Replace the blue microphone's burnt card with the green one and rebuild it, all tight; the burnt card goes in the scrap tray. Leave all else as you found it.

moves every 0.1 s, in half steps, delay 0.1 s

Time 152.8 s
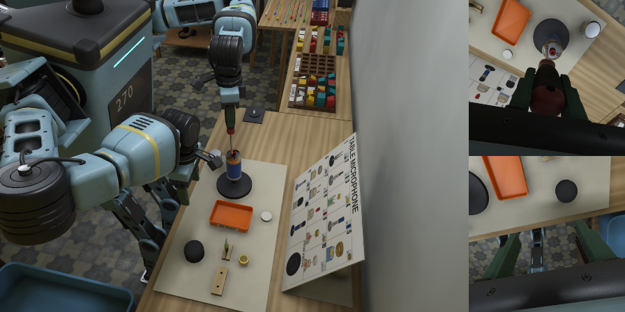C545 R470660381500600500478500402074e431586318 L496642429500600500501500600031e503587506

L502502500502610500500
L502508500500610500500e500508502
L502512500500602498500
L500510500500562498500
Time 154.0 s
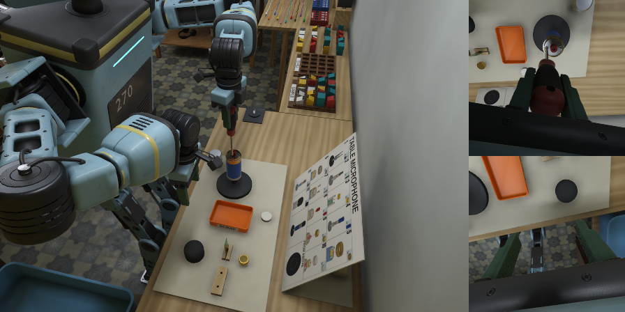C545 R470660381500600500478500402074e431586318 L496644429501600500540500592031e503590506

L498504498498394502500
L498504498498394502500
L498504498498392502500
L498504498498392502500
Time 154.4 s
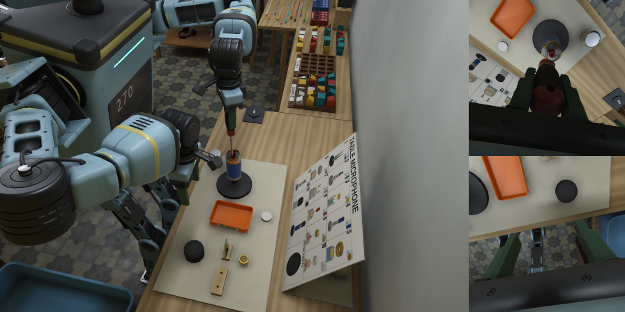C545 R470660381500600500478500402074e431587318 L496644429501600500453500588031e503587506

L498504496498394502500e496486498
L498504496498394500500
L500504496498394500500
L500504498496394502500
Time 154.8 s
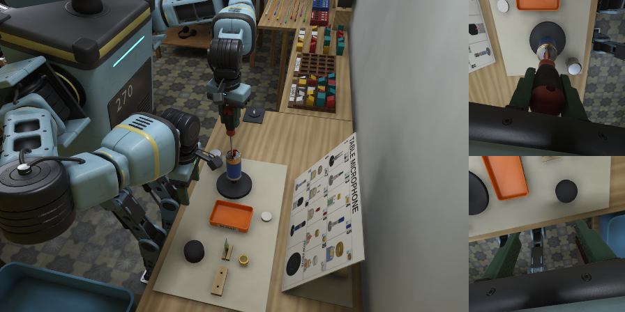C545 R470660381500600500478500402074e431586318 L496644429501600501407500537031e503584506

L500504498496394502500
L500504496496394500500e498486500
L500504496498394500500
L502504496496396500500
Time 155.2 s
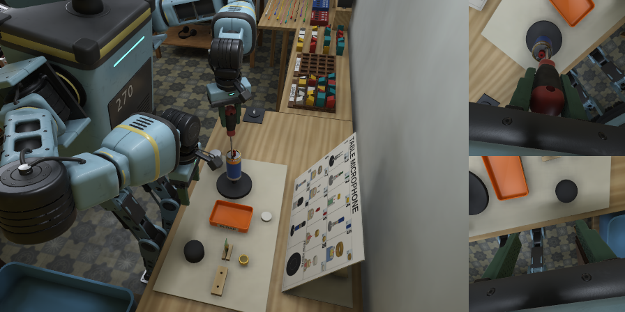C545 R470660381500600500478500402074e431586318 L496644429501600501413501451031e502581505

L502504498496402500500
L502504498496438500500
L502504498498478500500
hold
